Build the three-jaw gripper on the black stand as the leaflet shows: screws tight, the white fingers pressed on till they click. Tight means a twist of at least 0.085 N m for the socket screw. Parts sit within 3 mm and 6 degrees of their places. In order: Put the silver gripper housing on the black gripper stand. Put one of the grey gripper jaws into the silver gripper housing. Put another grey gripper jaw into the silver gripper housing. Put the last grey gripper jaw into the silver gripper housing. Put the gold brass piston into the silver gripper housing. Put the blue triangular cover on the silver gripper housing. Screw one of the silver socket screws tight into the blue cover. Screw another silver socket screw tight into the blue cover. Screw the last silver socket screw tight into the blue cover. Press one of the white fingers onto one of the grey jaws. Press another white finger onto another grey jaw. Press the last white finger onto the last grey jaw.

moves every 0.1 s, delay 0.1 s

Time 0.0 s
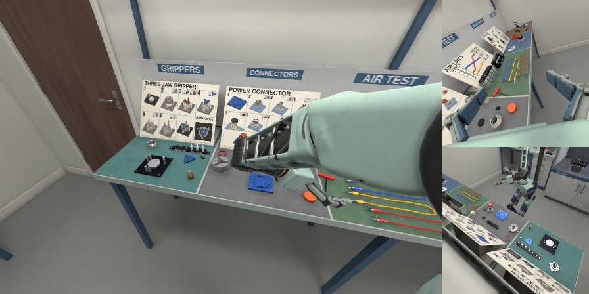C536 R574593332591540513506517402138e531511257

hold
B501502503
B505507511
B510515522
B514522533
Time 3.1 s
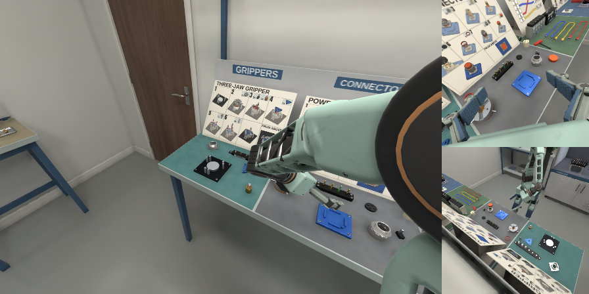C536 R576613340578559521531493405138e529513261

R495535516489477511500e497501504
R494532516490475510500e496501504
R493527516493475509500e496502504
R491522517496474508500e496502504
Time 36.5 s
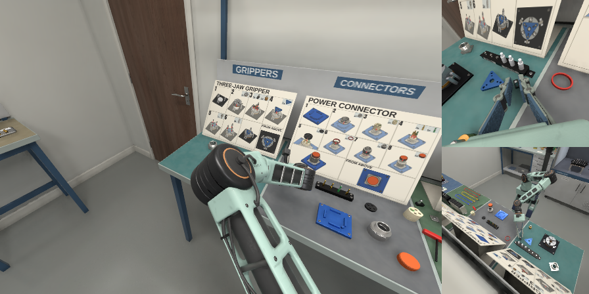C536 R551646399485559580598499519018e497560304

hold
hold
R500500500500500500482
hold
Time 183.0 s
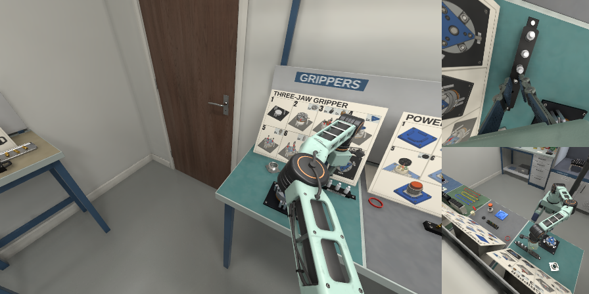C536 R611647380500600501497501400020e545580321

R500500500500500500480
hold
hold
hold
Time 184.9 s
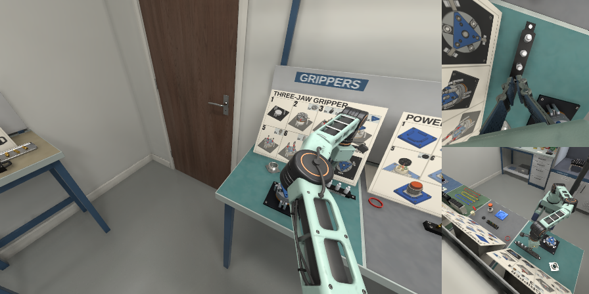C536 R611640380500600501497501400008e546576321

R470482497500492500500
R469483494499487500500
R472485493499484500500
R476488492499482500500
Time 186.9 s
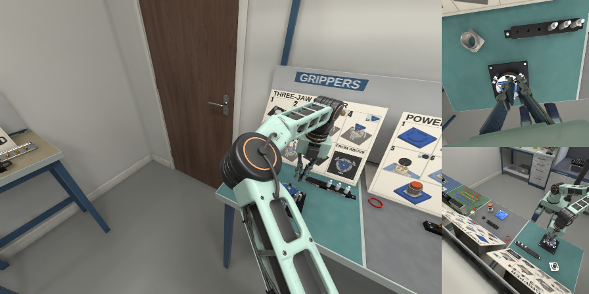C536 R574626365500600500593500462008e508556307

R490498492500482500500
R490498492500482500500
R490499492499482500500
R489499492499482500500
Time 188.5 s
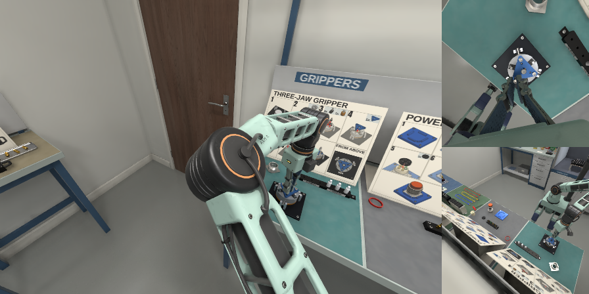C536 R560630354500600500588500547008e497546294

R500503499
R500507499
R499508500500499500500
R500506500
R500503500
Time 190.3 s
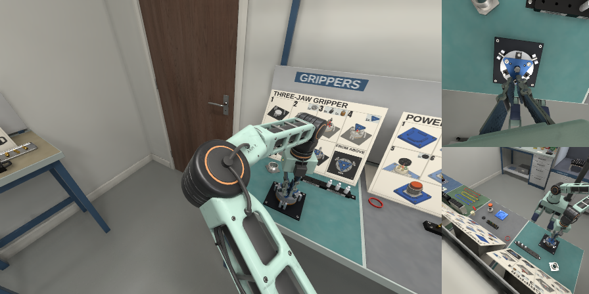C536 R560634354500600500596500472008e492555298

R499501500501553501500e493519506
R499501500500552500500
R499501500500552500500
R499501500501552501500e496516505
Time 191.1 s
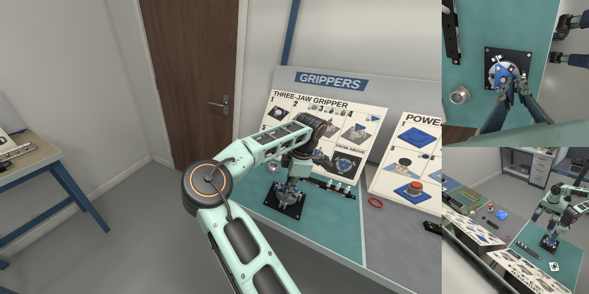C536 R560634354500600500471500404008e489568302

R499501500501553500500
R499501500501552501500e499513504
R499501500501552501500
R499501500501553501500
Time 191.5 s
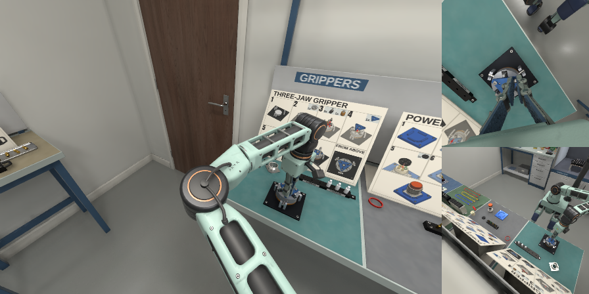C536 R560634354500600500413500452008e488574304

R499501501501552501500e501512504
R500502501501552501500
R500502500501551500500
R500502500500544500500e501509503
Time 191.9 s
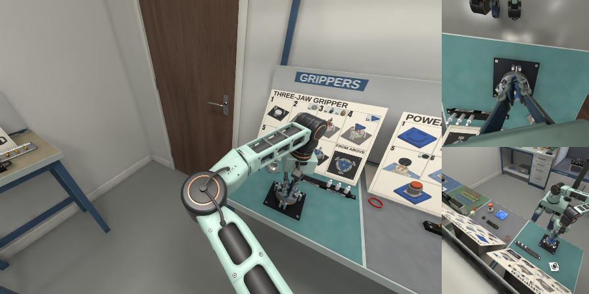C536 R560634354500600500404500529008e488579306

R500502500500536500500
R500502500500520500500
R500502500501507500500
hold
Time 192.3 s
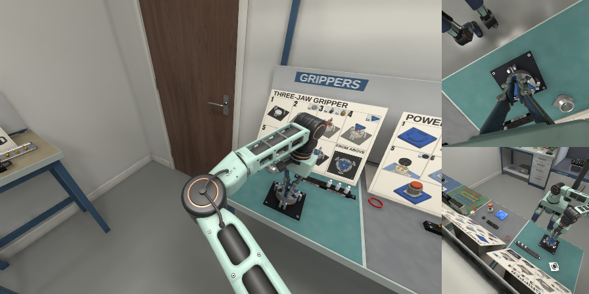C536 R560634354501600500431500572008e488581306

hold
R501502500499499500515
R501502500499499500507
hold
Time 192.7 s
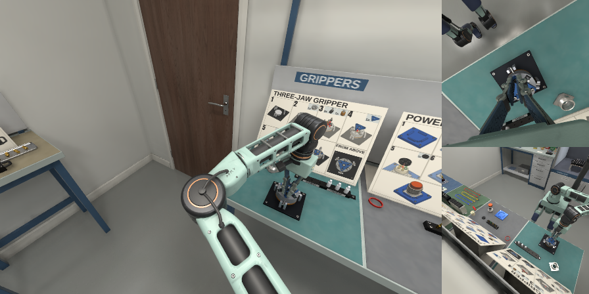C536 R560634354500600500432500573008e488581306

R500502500
hold
R500503500
hold
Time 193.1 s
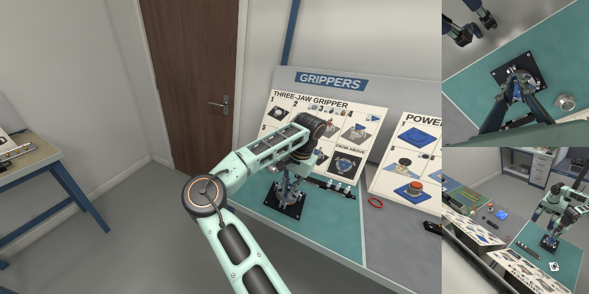C536 R560634354500600500432500573014e488581306

R501504500
hold
hold
R501501500
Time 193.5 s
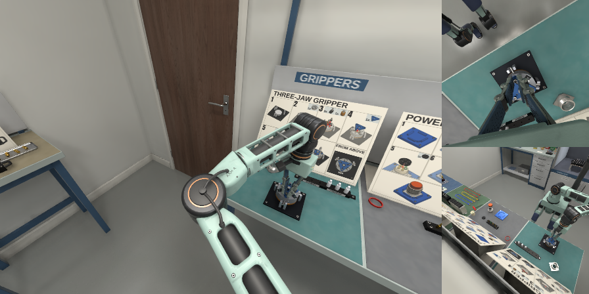C536 R560634354500600500432500573014e488581306

R501498500
hold
hold
hold
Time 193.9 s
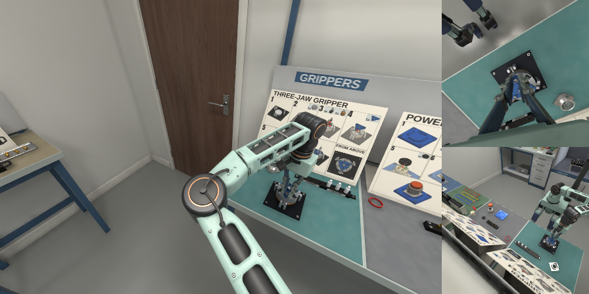C536 R561633354500600500431500573015e488581306

hold
hold
R500503500
R500505500
R500504500
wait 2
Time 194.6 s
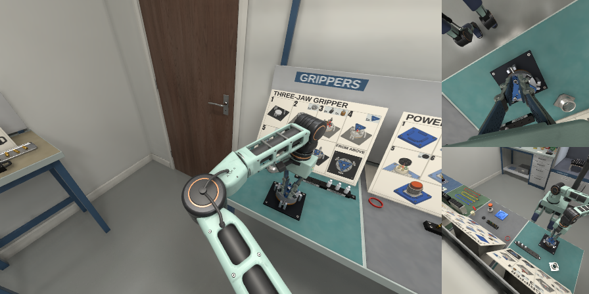C536 R561635354500600500431500573015e488581306

R500500500
R500499500500498500500
R500499500500486500500e501501501
R500499500500471500500
R500500501499458500500
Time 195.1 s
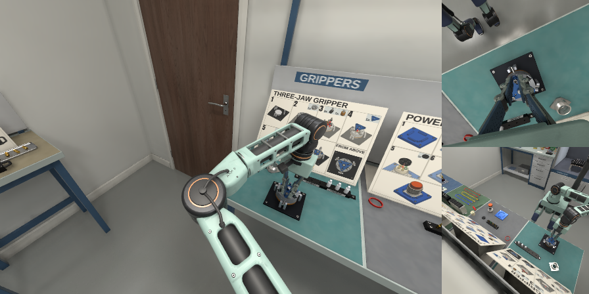C536 R561634354500600500421500562015e488581306

R500499501499450500500e501489498
R500500500500447500500
R500500500500447500500e499492497
R499500500499447499500
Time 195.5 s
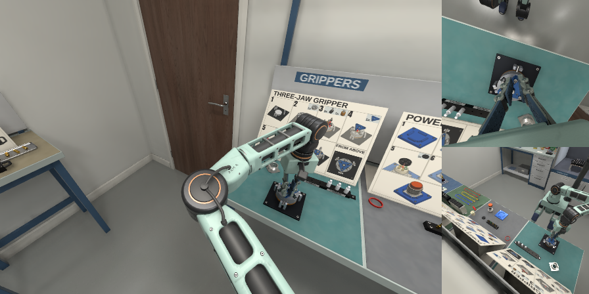C536 R561635354500600500400500492015e488577305

R499499501499447499500
R500499500499447499500
R500500500500446500500e500489496
R500500500499446500500
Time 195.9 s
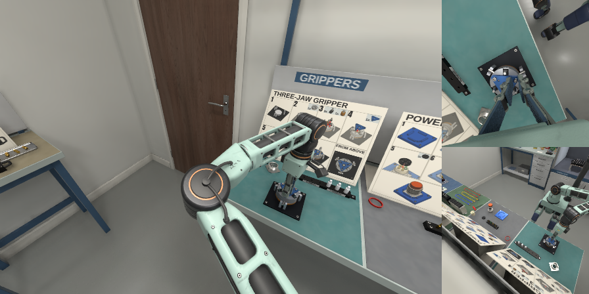C536 R560634354500600500437500422015e488572304

R500500500499447499500
R500500501500446499500e502486495
R500500500500446500500
R500499500499447500500
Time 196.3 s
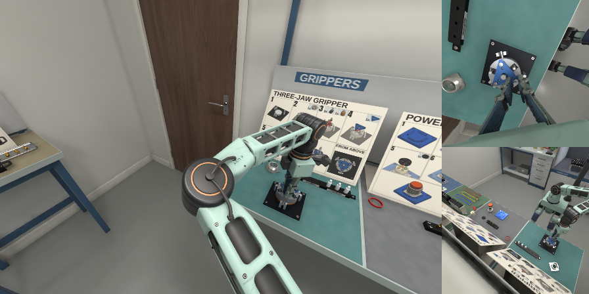C536 R560634354500600500513500401015e489566302

R500499500499448499500e503486495
R500500500500446499500
R500500500500445499500e504486495
R500500500500445500500
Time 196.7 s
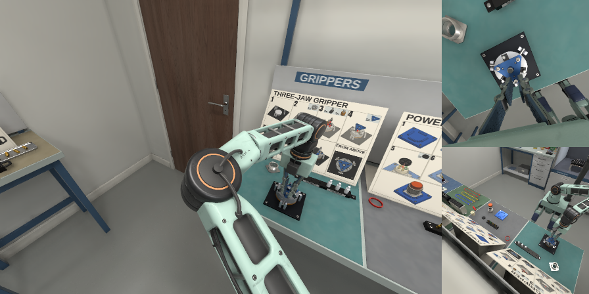C536 R560634354500600500580500441015e491559300

R500500500499447499500
R500500500499447499500
R500500501499446500500e509484494
R500500501500446500500
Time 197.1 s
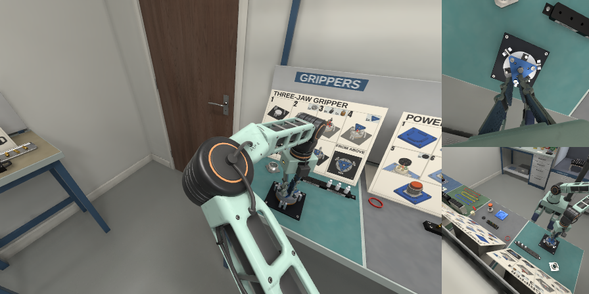C536 R560634354500600500598500518015e494552297

R500500500500447500500
R499499502500446500500e510483493
R500500501499447499500
R500500500499446499500
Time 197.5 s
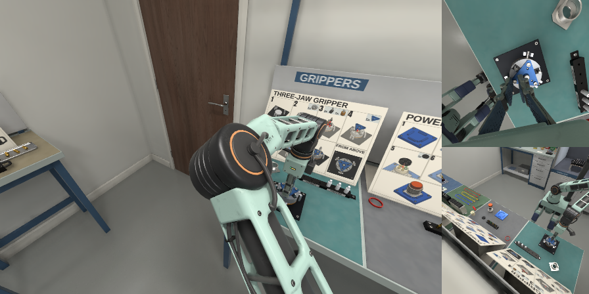C536 R560634354500600500555500583015e499544294

R500500500500447500500
R500500500500446500500e514484493
R500500500500448499500
R499500500499455499500
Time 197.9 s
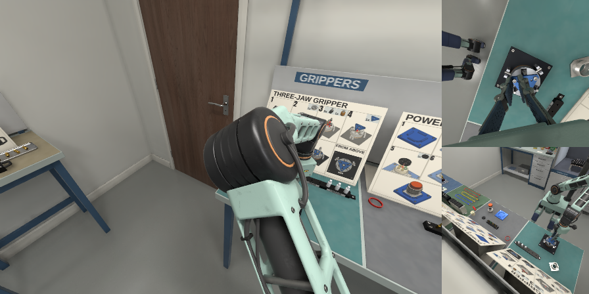C536 R560635354500600500478500597015e505537291

R500499500499464500500
R501500500500479500500
R500500500500493500500
R499500500
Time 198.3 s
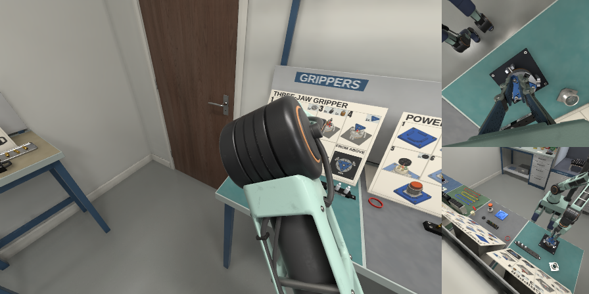C536 R560635354500600500438500579015e510533289

R500500500500500500485
hold
hold
hold
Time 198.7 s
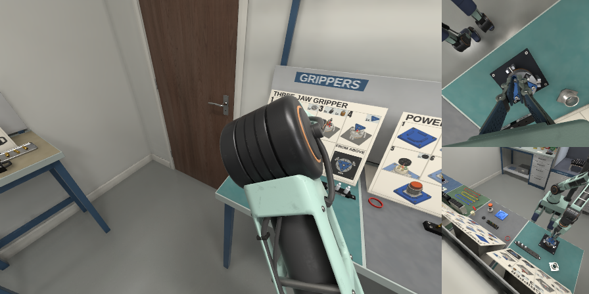C536 R560635354500600500438500578009e510533289

hold
hold
R499500501500503500500
R499499501500515500500e493506502
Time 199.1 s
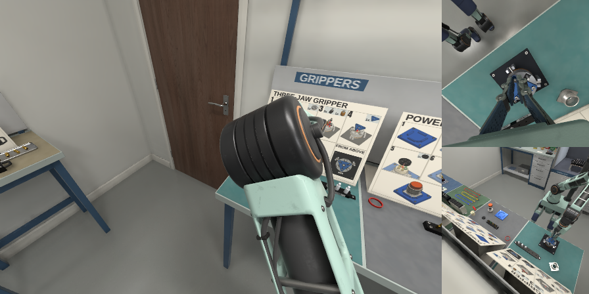C536 R560635354500600500438500579009e510533289

R499499501501529500500
R499499501501541500500
R499499501501550501500e484515507
R499499501501553501500
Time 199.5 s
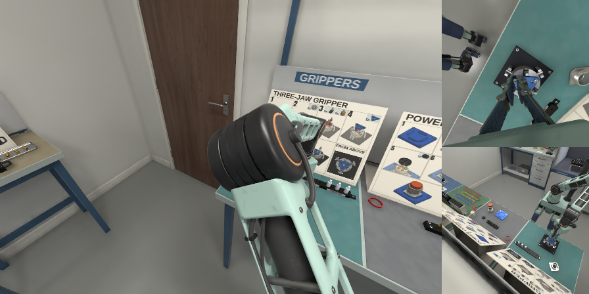C536 R560634354500600500482500598009e506536290

R498499502501555500500
R498499502501555500500e484518507
R498499502502555500500
R499499502502554500500
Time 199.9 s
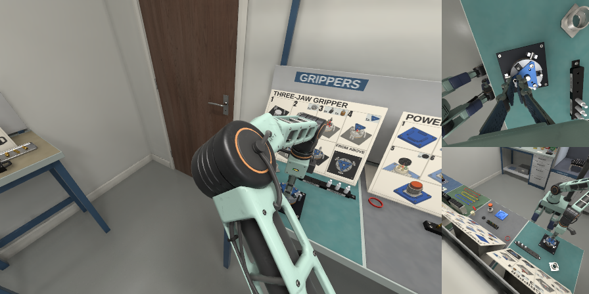C536 R560634354500600499559501581009e500543294

R499499502502554500500e487519507
R499499503501554500500
R499499503501554500500
R499500503502554500500e490518506
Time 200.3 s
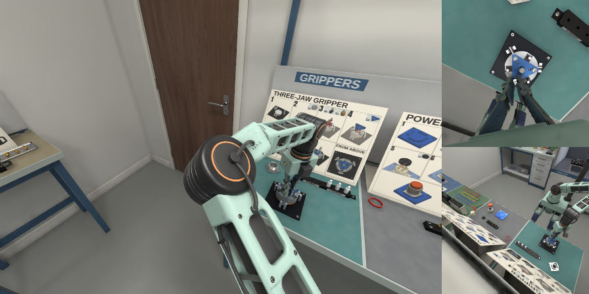C536 R560635354500600499599500514009e495551297

R500500502502555500500
R500500502502554500500e492519506
R500500502501553500500
R500500502501554500500
